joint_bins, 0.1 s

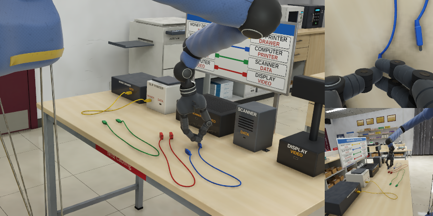R joints 66 53 -98 112 -71 -39 6, 632 -344 843, 21 -16 -97, -75 60 -26, 0, tips 0 -6 173, 15 3 176, -15 3 176. Torso joints 890. Base. Camera -563 -1204 1426, 72 63 -31, 67 -74 4

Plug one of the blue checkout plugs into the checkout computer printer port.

127 128 128 127 129 128 127 0 128 123 132 128 132 131 128 131 131 128 128 128 128
